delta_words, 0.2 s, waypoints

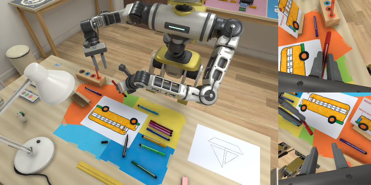R -206 583 689, 22 88 -42, -97 14 -21, 33. L -105 641 592, -54 72 43, 75 17 64, 11. Base. Camera 777, 0 75 66, 100 1 0

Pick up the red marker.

R right 18 up 12 near 25 tipnear 16 cw 1 tipright 6 L left 14 up 31 near 18 tipnear 1 cw 9 tipleft 5 close 11 B500500500
